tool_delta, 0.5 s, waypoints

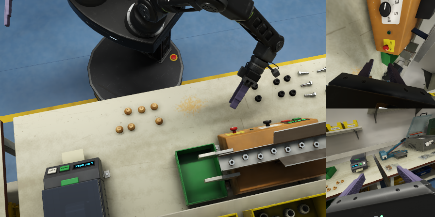R -612 1056 700, -2 28 -96, -100 -4 0, 110. L 281 1210 449, -45 57 -68, -15 -80 -58, 50. Camera 1337, 1 94 33, 100 -1 0

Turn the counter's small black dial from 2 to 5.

R500500500 L538485480469515443500
